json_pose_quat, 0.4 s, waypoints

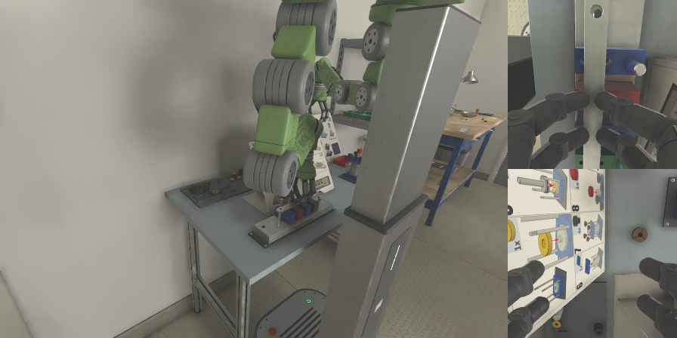R 481 -433 283, 0 0 -100, -100 0 0, 81, tips 18 -49 147, 18 49 147, -18 49 147, -18 -49 147. L 142 67 114, 0 0 -100, 100 0 0, 3, tips 19 9 145, 18 -10 145, -18 -10 146, -18 11 146. Base. Camera -329 688 551, 69 -60 -40, -64 -77 4
{"right": {"position": [0.481, -0.433, 0.283], "rotation": [0.000, 0.707, -0.708, 0.001], "gripper": 0.081, "thumb": [0.018, -0.049, 0.147], "index": [0.018, 0.049, 0.147], "middle": [-0.018, 0.049, 0.147], "ring": [-0.018, -0.049, 0.147]}, "left": {"position": [0.142, 0.067, 0.114], "rotation": [0.001, -0.708, -0.706, 0.000], "gripper": 0.003, "thumb": [0.019, 0.009, 0.145], "index": [0.018, -0.010, 0.145], "middle": [-0.018, -0.010, 0.146], "ring": [-0.018, 0.011, 0.146]}, "base": [0.000, 0.000, 0.000]}

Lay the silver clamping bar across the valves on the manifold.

{"right": {"position": [0.481, -0.433, 0.284], "gripper": 0.082}, "left": {"position": [0.143, 0.066, 0.111], "rotation": [0.000, -0.708, -0.706, 0.001], "gripper": 0.000, "thumb": [0.019, -0.008, 0.135], "index": [0.018, 0.015, 0.130], "middle": [-0.018, 0.016, 0.130], "ring": [-0.018, -0.017, 0.129]}}
